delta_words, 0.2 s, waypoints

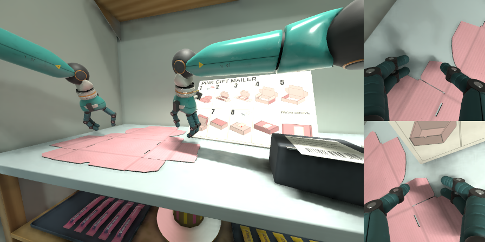R 8 94 467, -1 86 51, 72 36 -60, 54, tips 0 -35 146, 12 36 147, -12 36 147. L -364 97 562, 2 86 51, 96 -16 23, 53, tips 0 37 146, 12 -34 146, -12 -34 146. Base. Head 14 8. Camera 947, 0 14 99, 100 0 0

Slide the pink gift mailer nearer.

R down 7 close 11t500505500i500493500m500494500 L down 6 away 1 close 9t500495500i500505500m500505500 B500500500
